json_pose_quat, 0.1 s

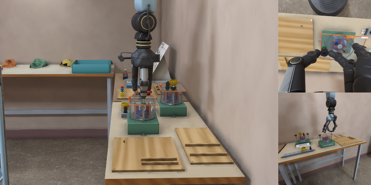R 510 -170 171, 0 1 -100, 26 96 1, 23, tips 0 -25 176, 30 95 176, 0 21 178, -30 98 175. Camera 5 -1648 484, 31 93 -20, 95 -31 0
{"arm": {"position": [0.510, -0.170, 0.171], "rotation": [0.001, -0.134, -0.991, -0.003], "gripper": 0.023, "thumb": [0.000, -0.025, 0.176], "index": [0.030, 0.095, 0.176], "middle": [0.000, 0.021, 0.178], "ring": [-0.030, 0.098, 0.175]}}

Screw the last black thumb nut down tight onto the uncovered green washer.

{"arm": {"position": [0.511, -0.170, 0.168], "gripper": 0.009, "thumb": [0.000, -0.018, 0.174], "middle": [0.000, 0.011, 0.175]}}
